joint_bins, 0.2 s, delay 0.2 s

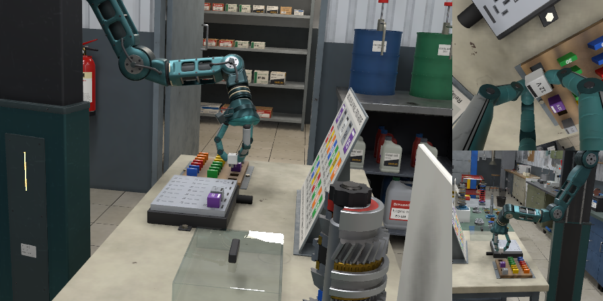R joints 74 21 76 -36 -79 -115, 140 -451 88, 0 -1 -100, 75 66 -1, 15, tips 0 -6 151, 31 18 152, -5 3 152. Torso joints 812. Base. Camera -1278 -896 480, 92 31 -25, 33 -94 5

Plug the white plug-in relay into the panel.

149 129 128 136 138 110 27 128 127 129 130 129 129 126 129 130 128 128 128 128
